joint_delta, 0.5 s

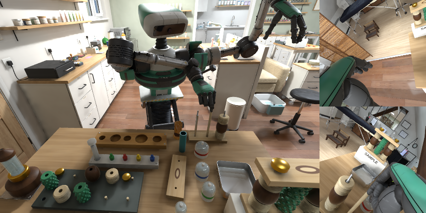R joints 120 3 -101 115 51 -87 116, 415 149 166, 33 12 -94, 94 6 34, 0, tips 21 45 81, 17 48 124, 6 43 74, -10 40 66, -23 38 60. L joints 160 84 -92 102 88 -116 30, 342 447 431, 0 0 -100, -95 -30 0, 96, tips 15 12 123, 21 -106 124, 4 -106 125, -13 -107 122, -28 -104 102. Torso joints 237. Base. Camera 949 -157 530, -85 13 -51, 17 99 -2

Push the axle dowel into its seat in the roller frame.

R492497489498489504506500t500500500i499503501m500500500r500499500l500500500 L499499499498499502499500 B500500500
